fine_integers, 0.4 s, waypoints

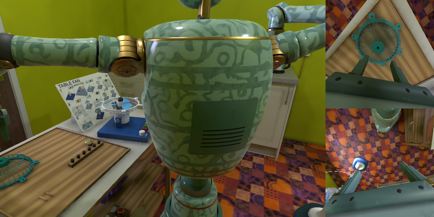R 234 -399 402, 0 0 -100, 57 82 1, 110. L 181 739 141, 0 -1 -100, 100 0 0, 62. Base. Camera -606 246 573, 91 -17 -38, -18 -98 0
23433,-39937,40164,9312,29970,97,11000,18113,73854,14090,22141,22249,-132,6195,0,0,0

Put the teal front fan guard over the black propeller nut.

23390,-39977,40119,9201,30064,222,11000,16666,75949,11090,20821,23503,-75,6195,-25,46,-8
